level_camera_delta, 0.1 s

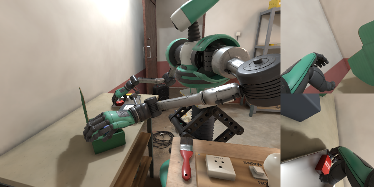R -190 429 1122, -24 86 45, -87 1 -49, 56, tips 15 11 124, 21 82 125, 4 82 126, -12 77 122, -28 90 109. L -168 289 448, -69 71 -14, 57 65 51, 62, tips 15 -8 124, 21 -85 125, 3 -85 125, -12 -86 121, -28 -88 109. Base. Camera 456, -2 31 95, 100 6 0

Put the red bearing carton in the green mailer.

R500497500500500500485t500512499i500494500m500496499r500499500l500500500 L500500500500500500500t500500500i500500500m500500500 B500500500
